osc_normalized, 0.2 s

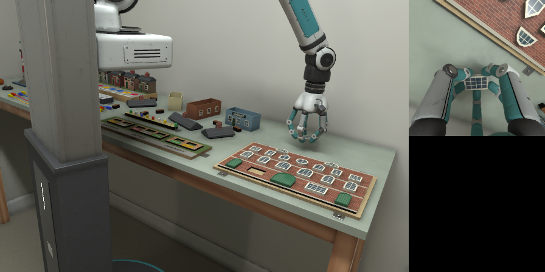R 582 -277 895, 0 0 -100, 12 99 0, 38, tips 0 -25 146, 26 -9 147, 18 25 146, -15 21 147, -32 -10 146. Base. Camera -315 -819 1244, 61 71 -35, 77 -63 6

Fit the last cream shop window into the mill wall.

[-0.284, -0.040, 0.042, -0.001, -0.004, -0.153, 0.70, 0.000, 0.000, 0.000, 0.000, 0.000, 0.000, 0.000, 0.000, 0.000, 0.000, 0.000, 0.000, 0.000, 0.000, 0.000, 0.000, 0.000, 0.000]
